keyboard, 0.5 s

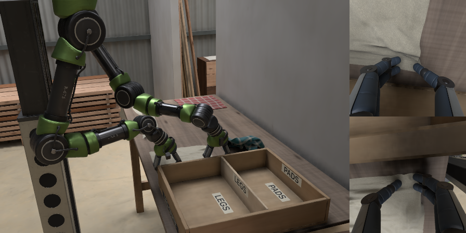R -56 668 1145, 5 100 1, -97 5 -26, 23, tips 0 -21 145, 12 19 146, -12 18 145. L 148 668 1202, -3 100 -1, 96 4 28, 26, tips 0 20 144, 12 -23 146, -12 -22 146. Base. Camera 685, -2 35 94, 100 4 0

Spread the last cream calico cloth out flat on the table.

R> a1 s1 z8 index 0 3 1 middle 0 6 2 L> f1 z14 thumb 0 7 2
